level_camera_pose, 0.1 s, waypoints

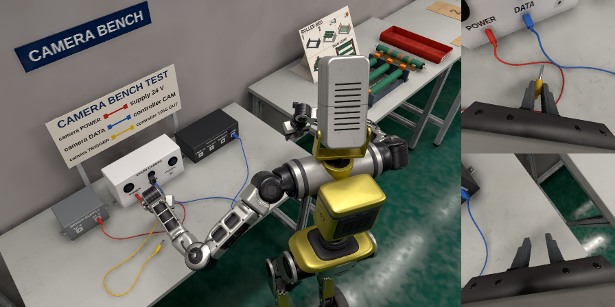R 231 1147 1199, -10 94 33, 96 0 29, 30. L -314 1208 870, -2 91 42, 100 0 5, 13. Base. Camera 1281, -3 72 69, 100 4 0
R558787550490594533596500529030 L421802467498591542600500505013 B500500500

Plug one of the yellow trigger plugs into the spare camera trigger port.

R558787550489594532596501529030 L424801473494591542599500514000
